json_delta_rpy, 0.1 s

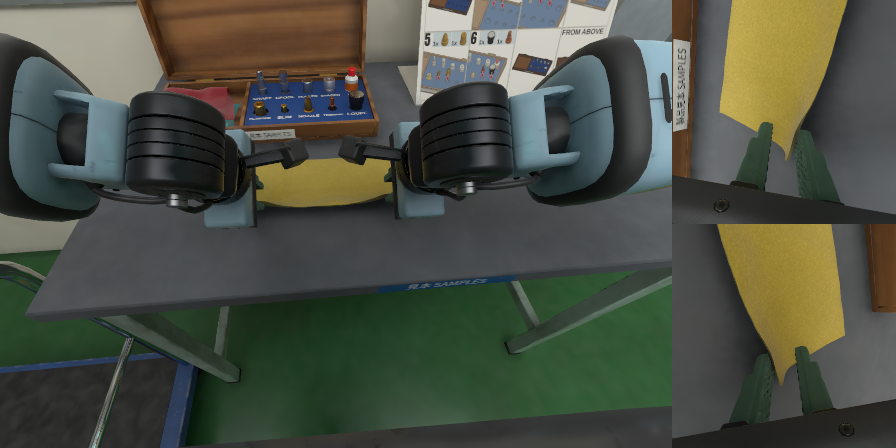R 537 -116 35, 55 5 -83, 83 0 55, 22. L 536 99 33, 54 -5 -84, -84 1 -54, 22. Base. Head -4 53. Camera 230 -5 357, 60 -4 -80, -7 -100 0

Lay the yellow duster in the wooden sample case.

{"right": {"position": {"x": -1.0, "y": 0.0, "z": 1.9}}, "left": {"position": {"x": -1.9, "y": 1.1, "z": 5.0}}}
